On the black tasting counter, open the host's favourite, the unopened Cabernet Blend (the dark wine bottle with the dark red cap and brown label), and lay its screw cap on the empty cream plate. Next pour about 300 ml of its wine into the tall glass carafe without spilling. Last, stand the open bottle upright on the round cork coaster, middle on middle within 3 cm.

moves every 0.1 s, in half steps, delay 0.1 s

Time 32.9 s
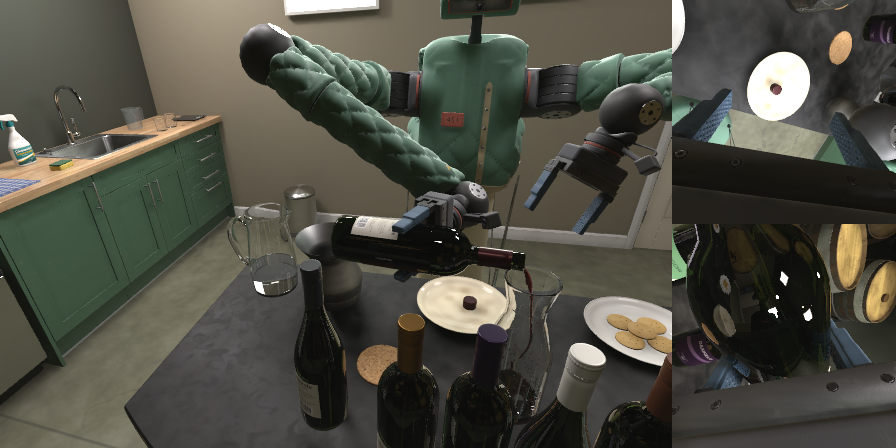C526 R519571373433502426496400502075e464502469 L596578408452587487413451497108e744506442

R499492504
hold
hold
hold
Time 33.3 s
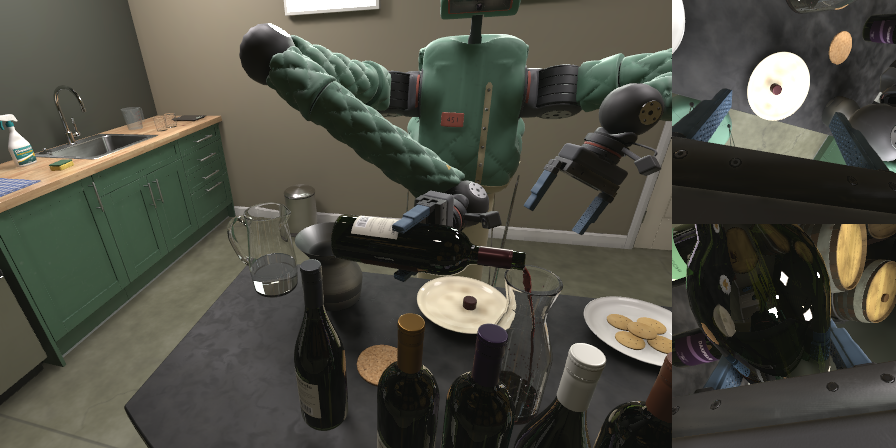C526 R519570373433502426496400502075e464502469 L596578408452587487413451497108e744506442

hold
hold
hold
R499494504500500502500
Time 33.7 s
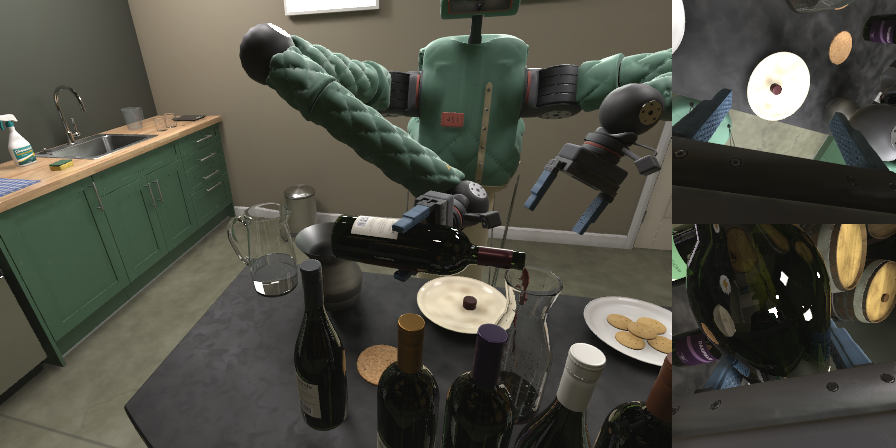C526 R519570373433502426496400502075e464502469 L596578408452587487413451497108e744506442

R499492504
R498492502500500502500
R498492502
R499492504500500502500
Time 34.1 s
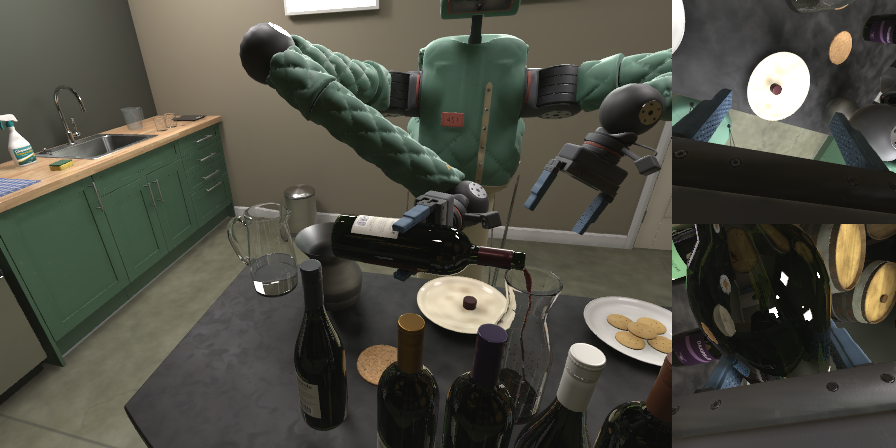C526 R519570373433501426497400502075e464501469 L596578408452587487413451497108e744506442

hold
hold
hold
hold
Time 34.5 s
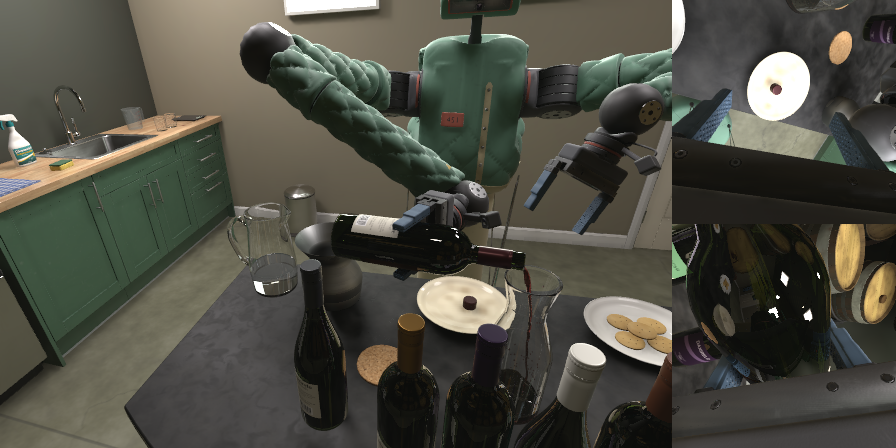C526 R519570373433501426497400502075e464501469 L596578408452587487413451497108e744506442

hold
hold
hold
hold
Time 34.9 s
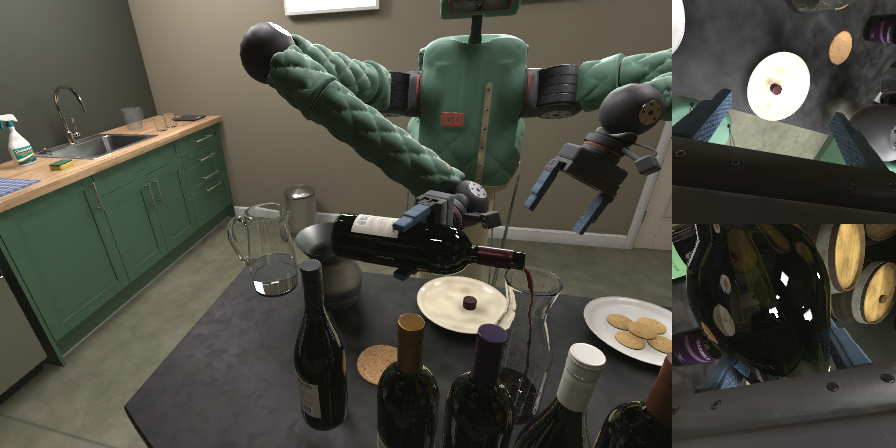C526 R519570373433501426497400502075e464501469 L596578408452587487413451497108e744506442

hold
R498492502
hold
R499494504500500502500
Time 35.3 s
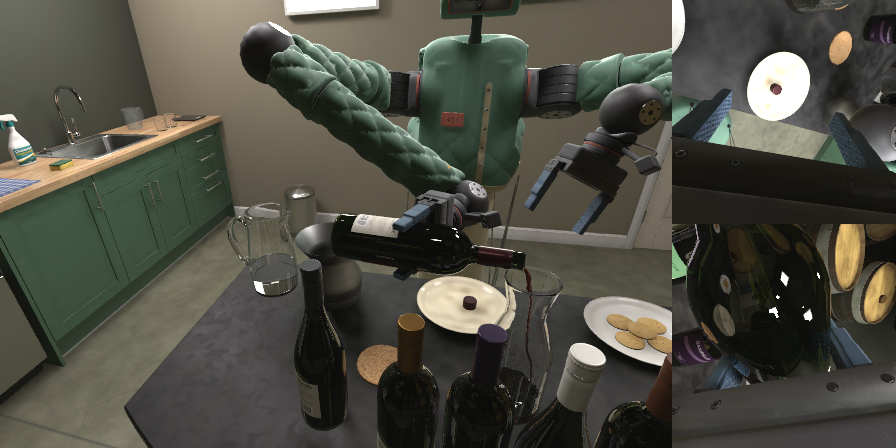C526 R519570373433501426497400502075e464501469 L596578408452587487413451497108e744506442

R499494504
hold
R498492502
hold
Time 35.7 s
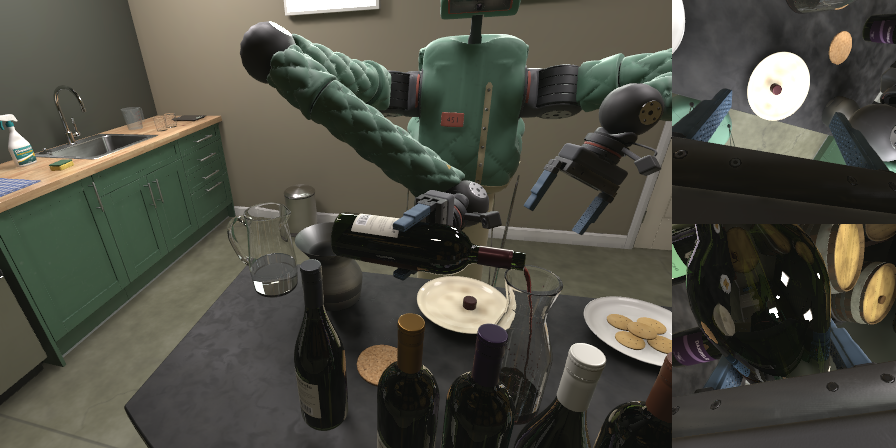C526 R519570373433500426498400502075e464501469 L596578408452587487413451497108e744506442

hold
hold
R499494504500500502500
hold
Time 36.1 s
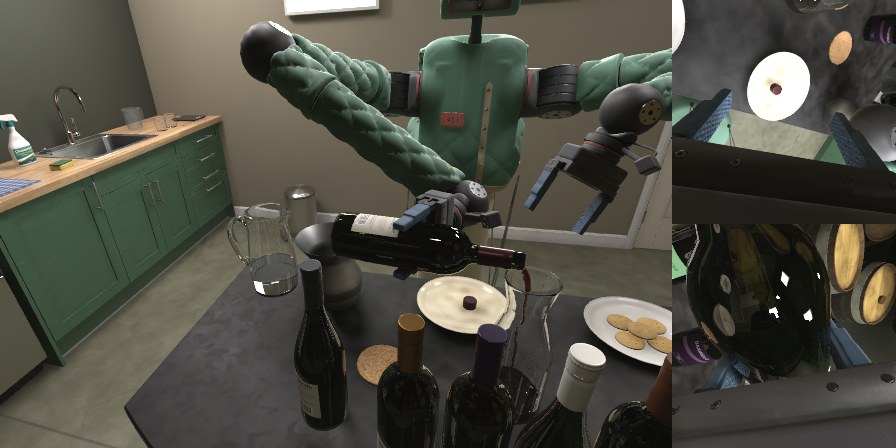C526 R519570373433500426498400501075e464501469 L596578408452587487413451497108e744506442

hold
R498492502
hold
hold
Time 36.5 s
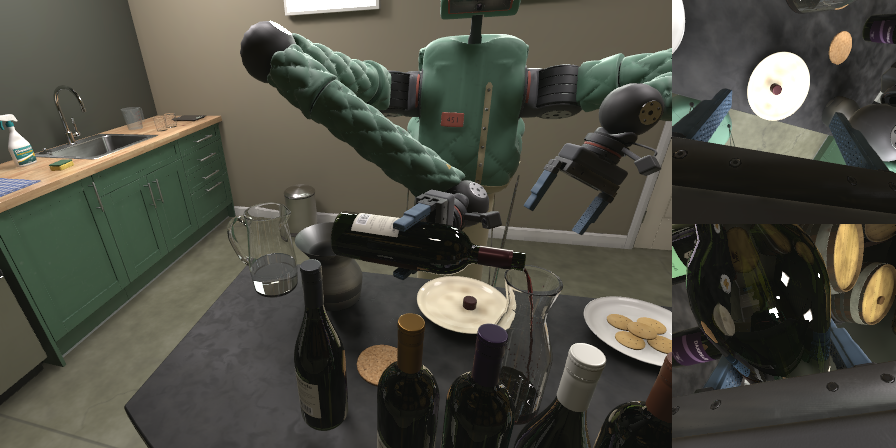C526 R519569373433500426498400501075e464501469 L596578408452587487413451497108e744506442

R499494504
hold
hold
hold
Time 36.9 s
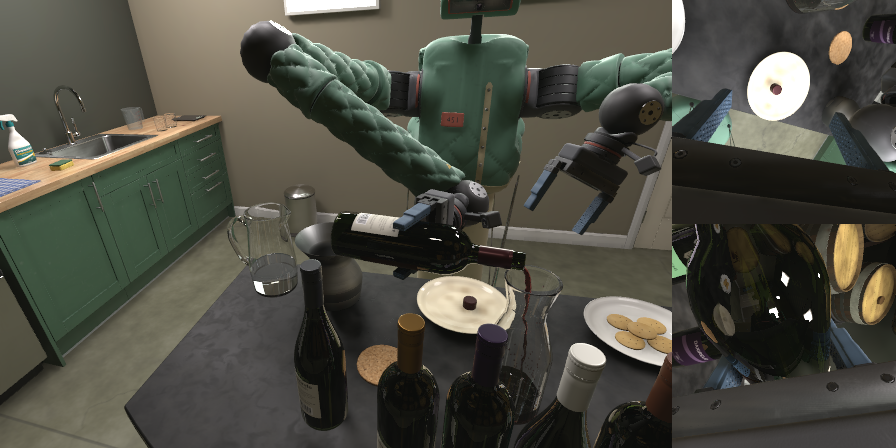C526 R519569373433500426498400501075e464501469 L596578408452587487413451497108e744506442

hold
R498492502502500502500
hold
R499492504500500502500
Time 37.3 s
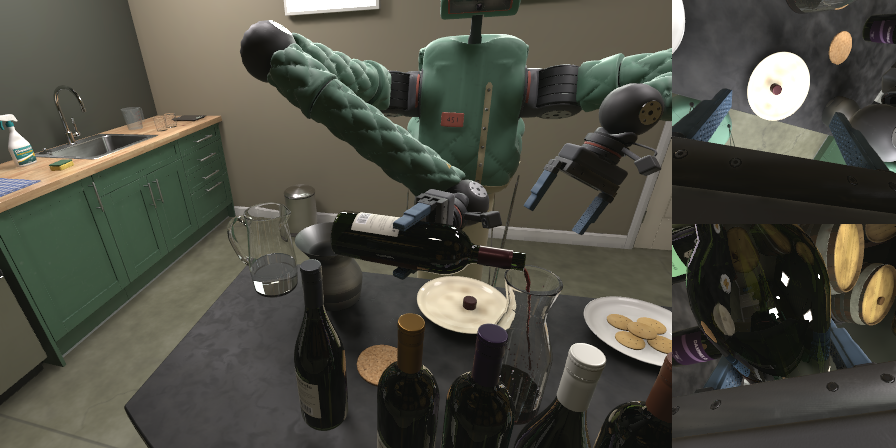C526 R519569372433501426499400500075e464500469 L596578408452587487413451497108e744506442

hold
hold
hold
hold
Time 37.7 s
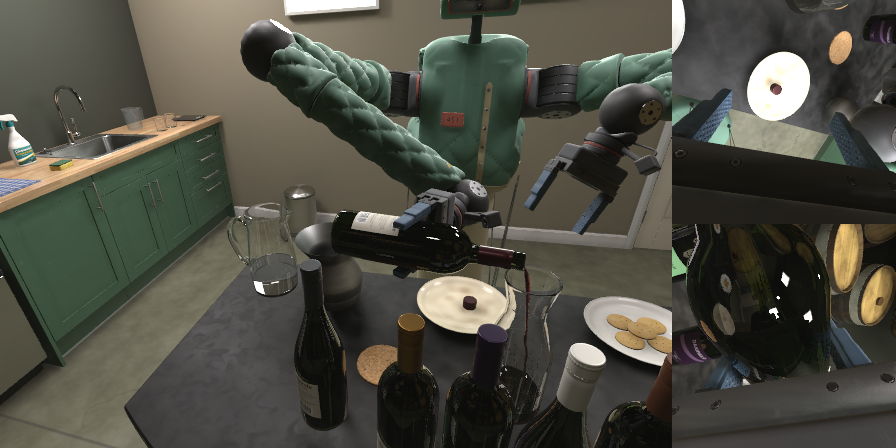C526 R519569373433500426499400501075e464500469 L596578408452587487413451497108e744506442

R500492502
hold
hold
hold
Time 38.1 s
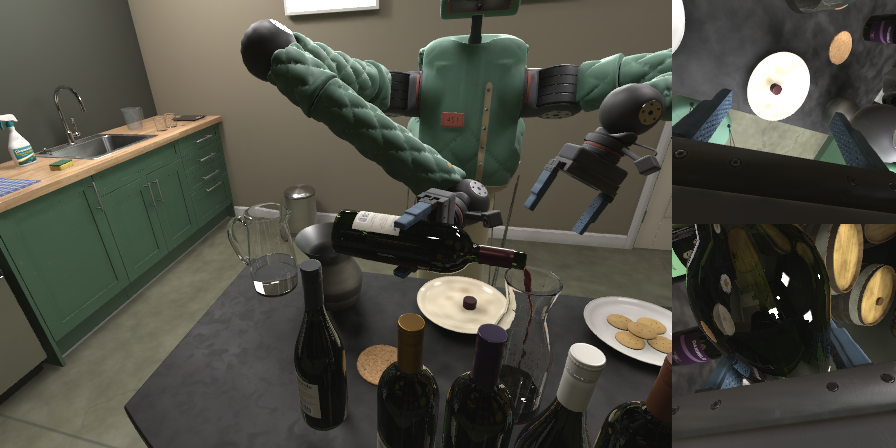C526 R519569372433500426499400501075e465500469 L596578408452587487413451497108e744506442

R497494505
hold
hold
hold
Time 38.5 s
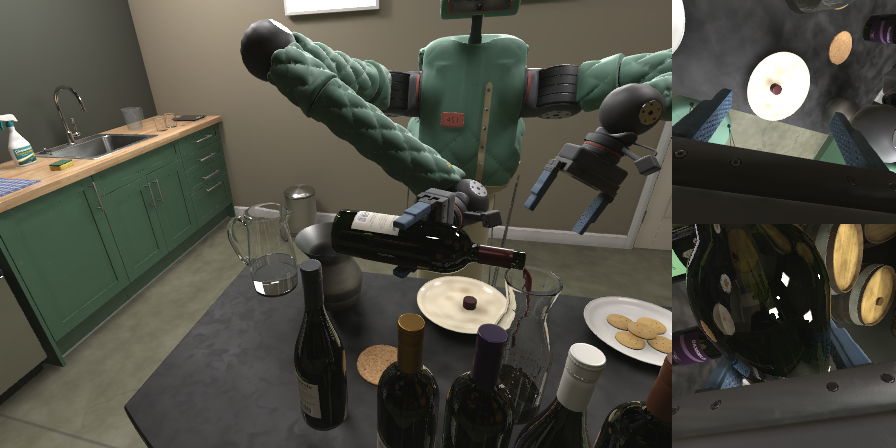C526 R519569373433500426499400501075e464500469 L596578408452587487413451497108e744506442

R501492504500500502500
hold
R498492502500500502500
hold
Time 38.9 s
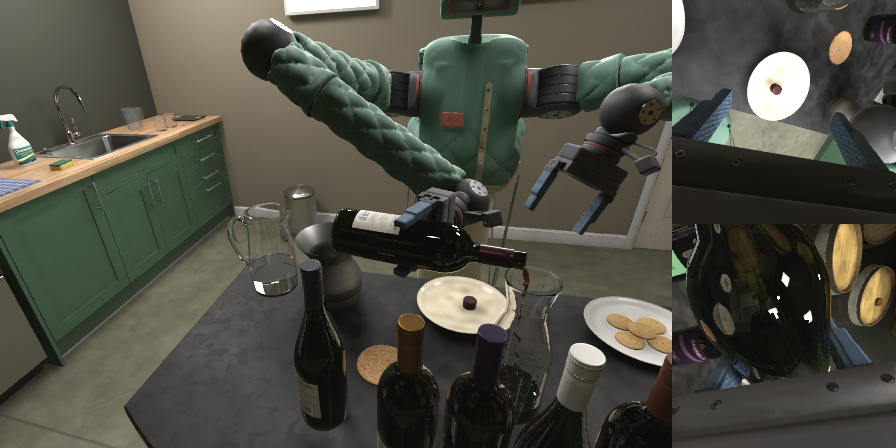C526 R519569373433500426500400500075e465499469 L597578408452587487413451497108e744506442

hold
R499494504500500502500
hold
hold
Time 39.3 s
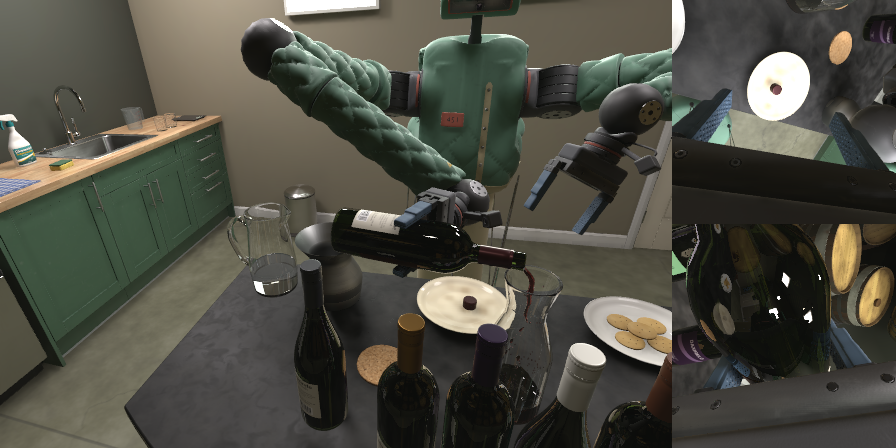C526 R519568373433499426501400500075e465499469 L596578408452587487413451497108e744506442

hold
hold
hold
R498492502
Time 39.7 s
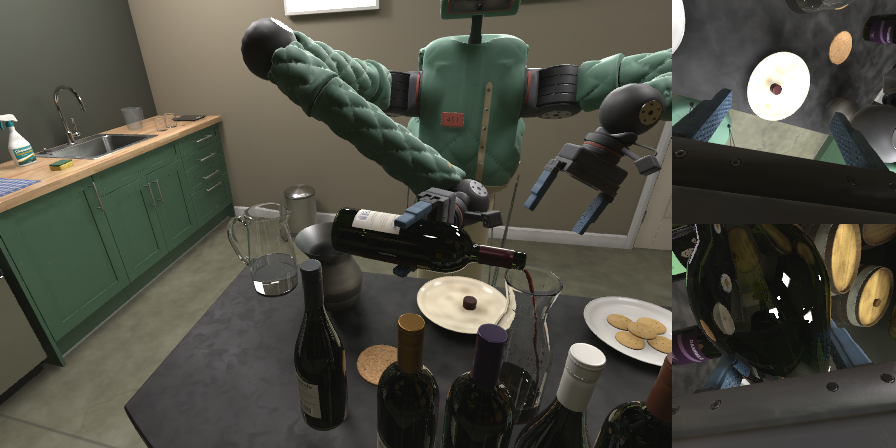C526 R519568373433499426501400500075e465499469 L596578408452587487413451497108e744506442

hold
hold
hold
R499494504
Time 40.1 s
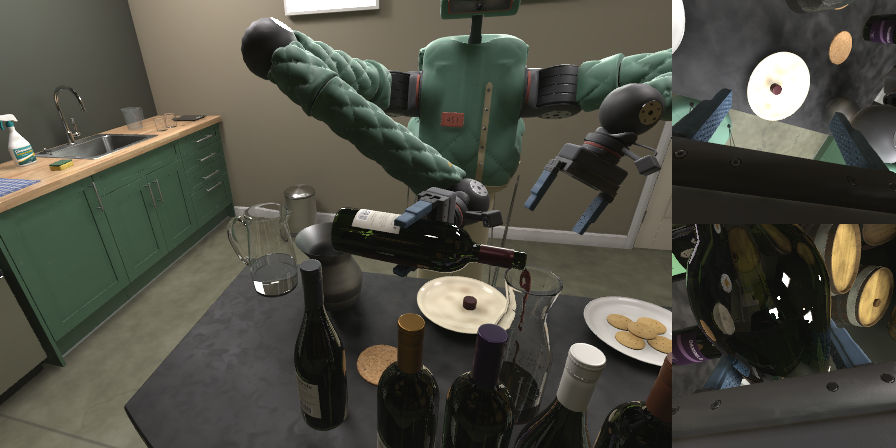C526 R519568372433499426501400500075e465499469 L596578408452587487413451497108e744506442

hold
R499494504502500502500
hold
hold
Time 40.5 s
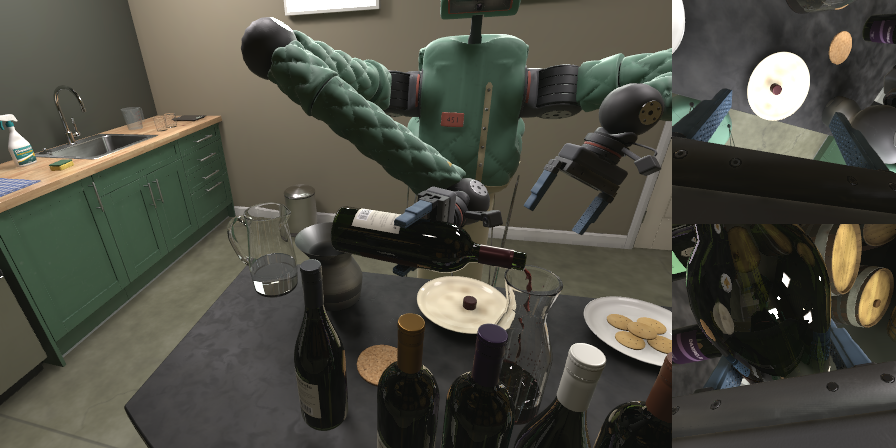C526 R519568373433500426501400499075e465499469 L596578408452587487413451497108e744506442

hold
R498494502
hold
hold
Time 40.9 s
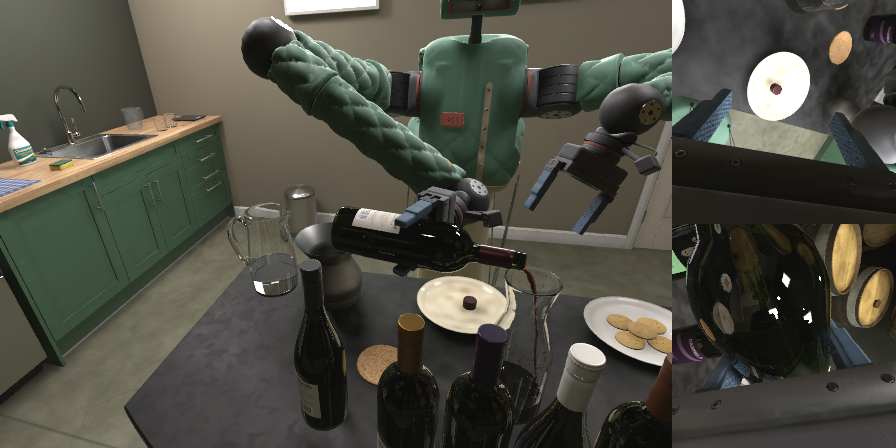C526 R519568373433500426501400499075e465499469 L596578408452587487413451497108e744506442

R499492504
hold
hold
hold
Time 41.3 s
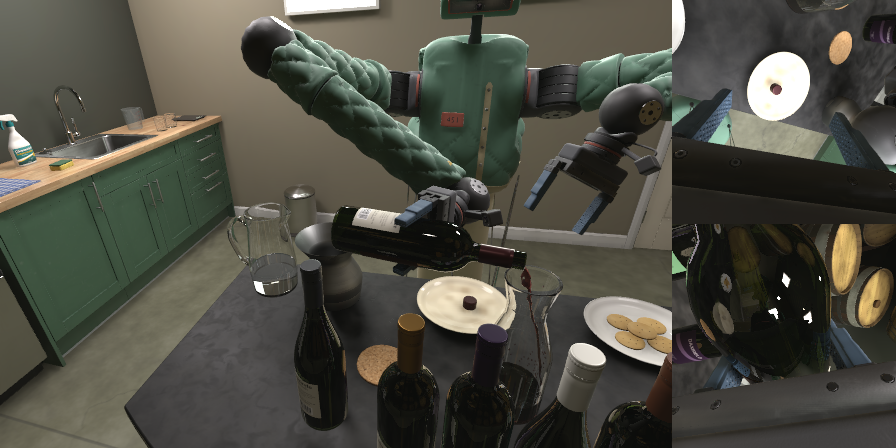C526 R519568373433500426501400499075e465499469 L596578408452587487413451497108e744506442

hold
hold
hold
hold
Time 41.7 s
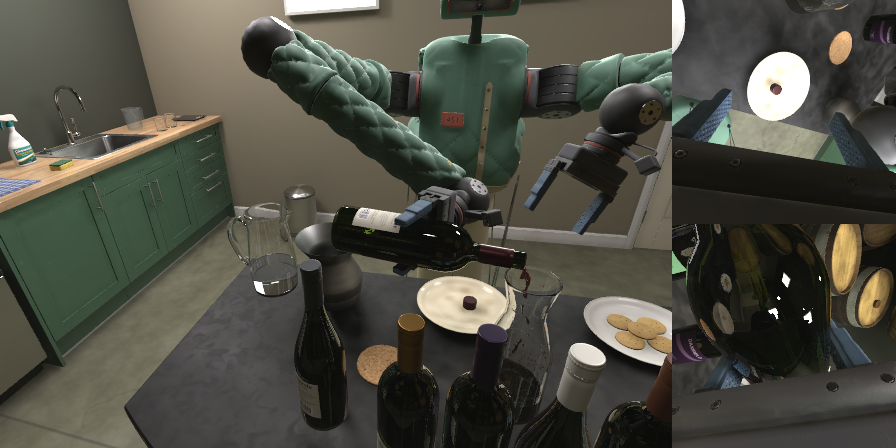C526 R519568373433500426501400499075e465499469 L596578408452587487413451497108e744506442

R498494502500500502500
R498492502
hold
hold
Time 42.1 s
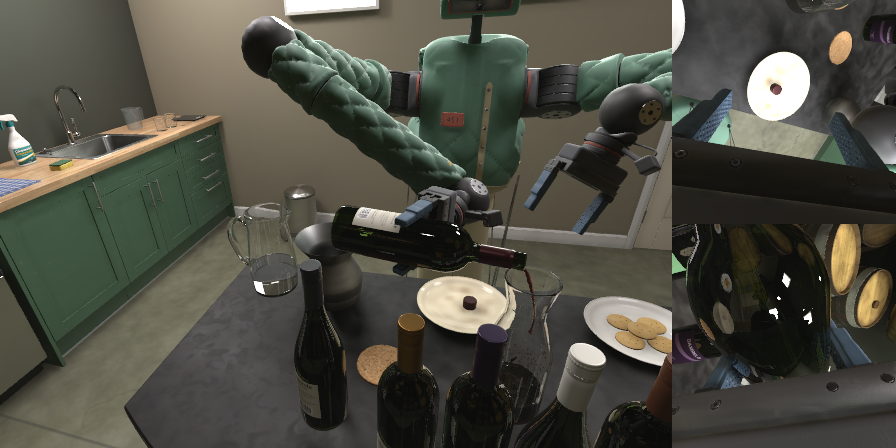C526 R519568372433499426502400499075e465498469 L596578408452587487413451497108e744506442

R499494504
R499494504500500502500
hold
hold
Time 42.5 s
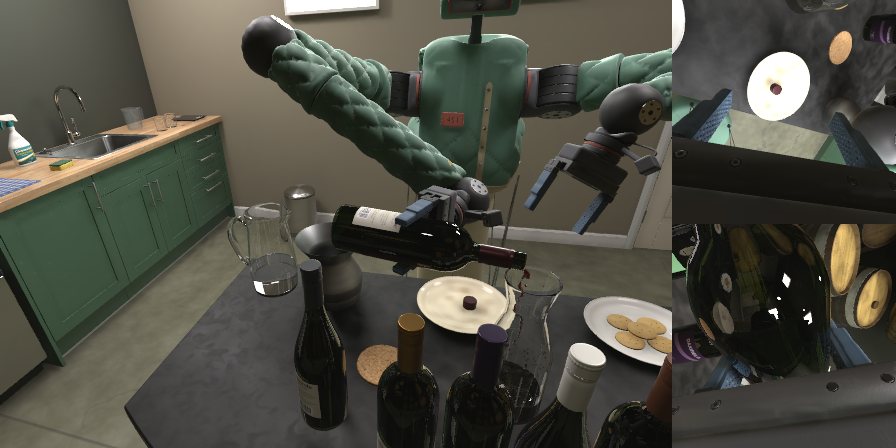C526 R519568373433499426503400499075e465498469 L596578408452587487413451497108e744506442

hold
hold
hold
hold
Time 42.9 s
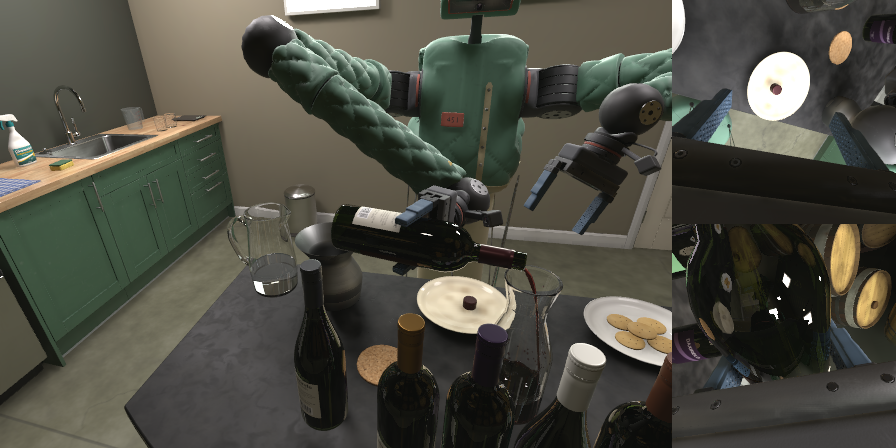C526 R519568373433499426503400499075e465498469 L596578408452587487413451497108e744506442

hold
hold
hold
R498492502
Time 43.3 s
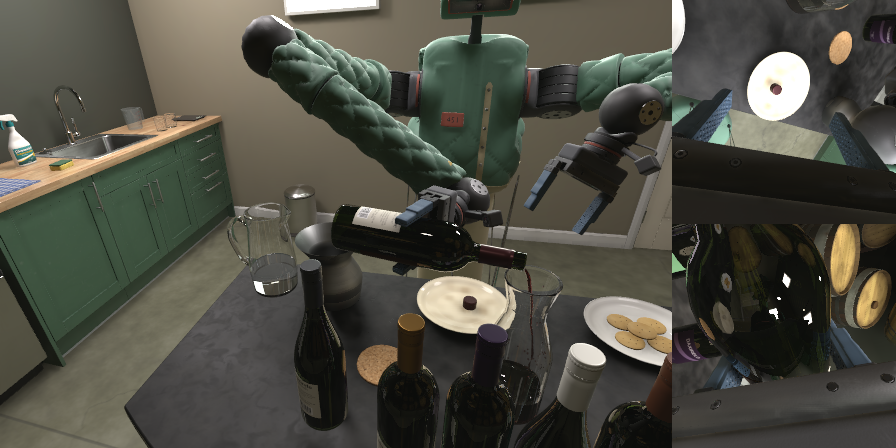C526 R519568373433499426503400499075e465498469 L596578408452587487413451497108e744506442

hold
R499492504500500502500
hold
hold
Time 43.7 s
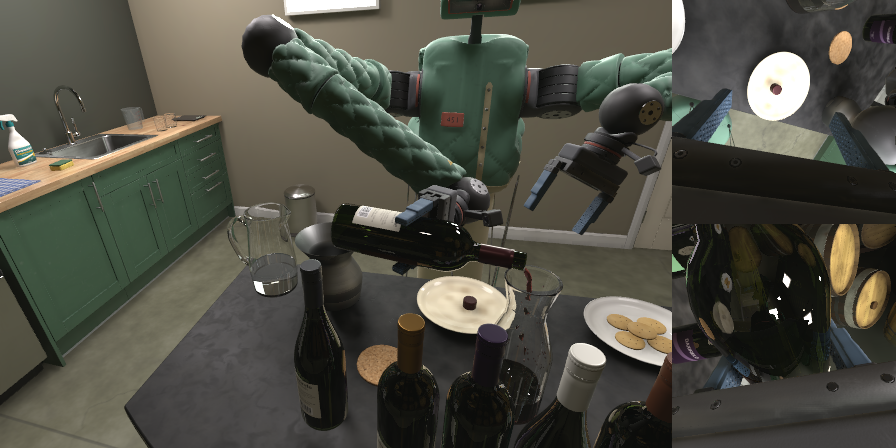C526 R519567373433499426503400499075e466498469 L596578408452587487413451497108e744506442

hold
R498494502
hold
hold
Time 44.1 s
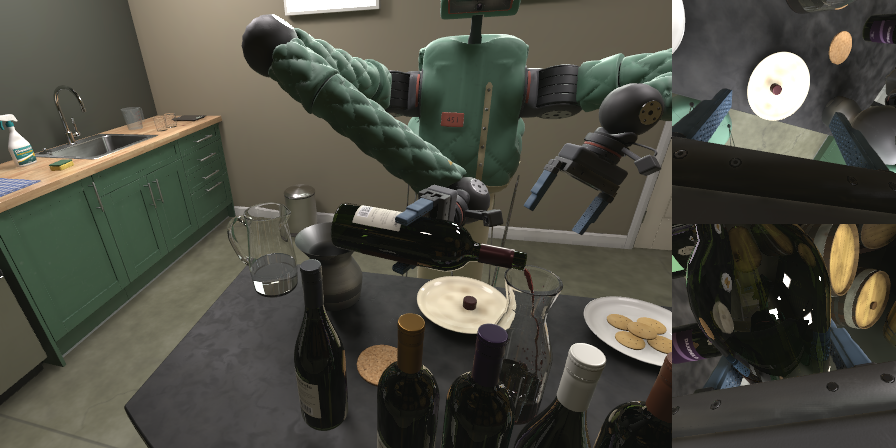C526 R519567372433499426503400499075e466498469 L596578408452587487413451497108e744506442

hold
hold
hold
R499504504497500494500
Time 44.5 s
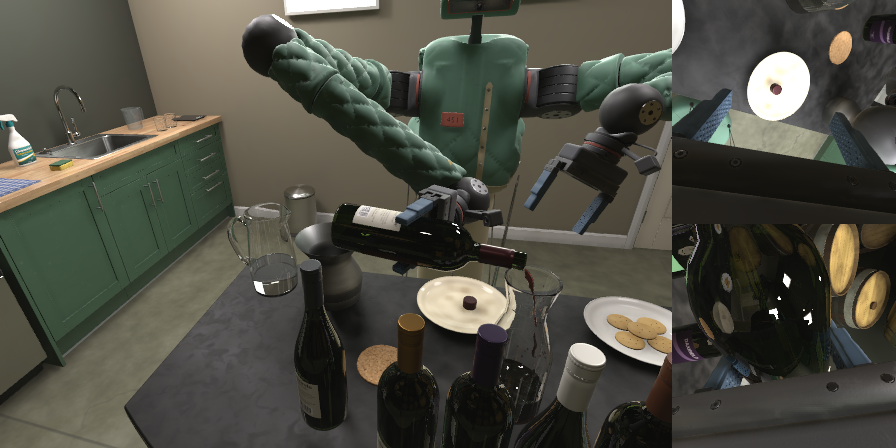C526 R519567372433499426503400499075e466498469 L596578408452587487413451497108e744506442

R497514505494500489500
R498524502493500483500
R500528502490500480500
R504530501490500478500
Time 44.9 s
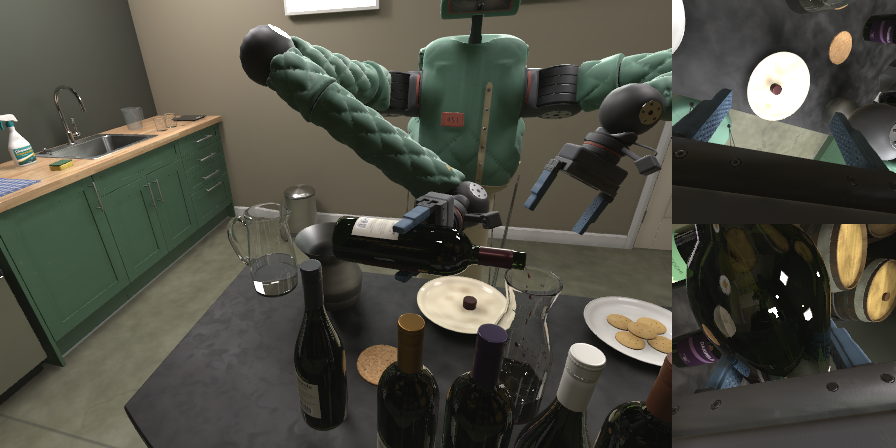C526 R519573372433503426491401505075e463505468 L596578408452587487413451497108e744506442

R508530498490500478500
R508526498490500478500
R506524501490500480500
R506522501490500482500
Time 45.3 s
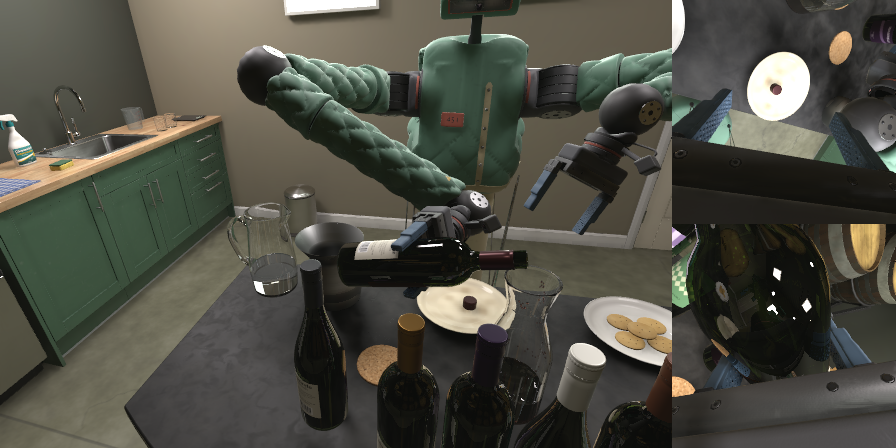C526 R521580371434509426473405513075e460514467 L597578408452587487413451497108e744506442

R504516501491500483500
R502512502493500485500
R502508502494500489500
R501502504497500494500
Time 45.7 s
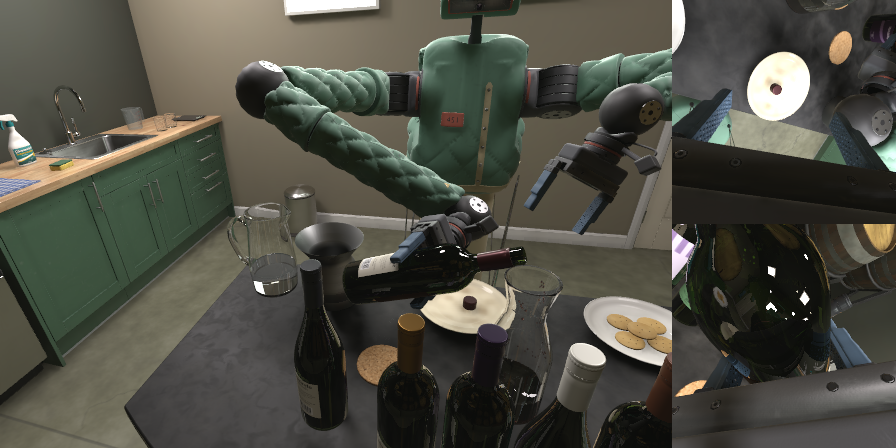C526 R522584371435512425461410519075e459520467 L596578408452587487413451497108e744506442

hold
hold
R500494502
hold
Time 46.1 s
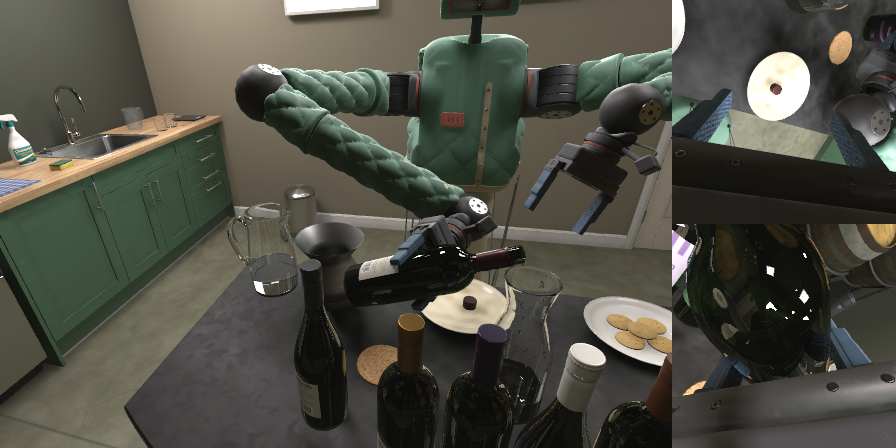C526 R522584371435513425460410519075e459520467 L597578408452587487413451497108e744506442

hold
hold
hold
hold
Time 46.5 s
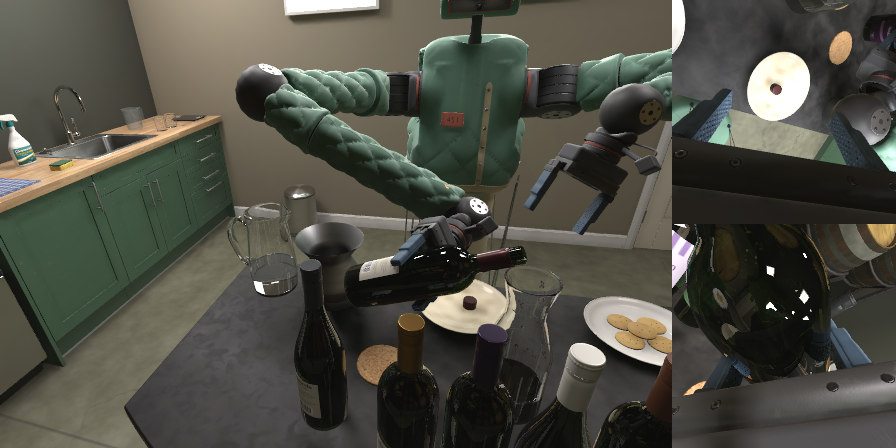C526 R522584371435513425461410519075e459520467 L596578408452587487413451497108e744506442

R499494504
Re513494491
Re526470487
Re538446485
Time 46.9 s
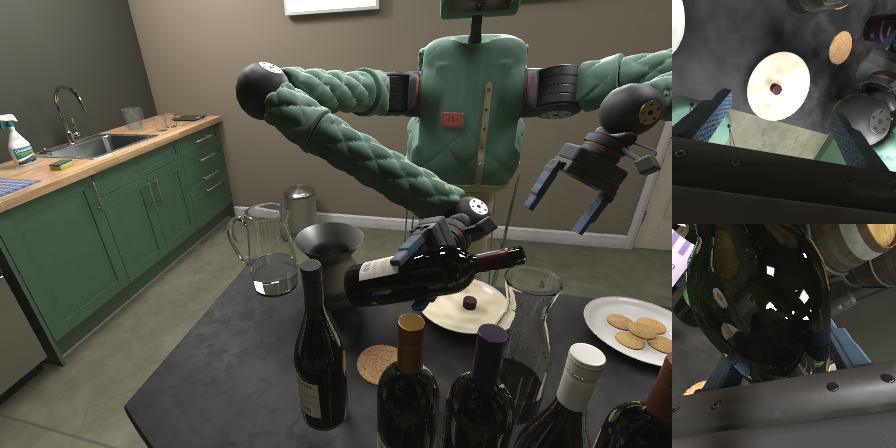C526 R522584371435513425460410519075e461516466 L596578408452587487413451497108e744506442

Re548438483
Re550438484
Re554442483
Re556442485
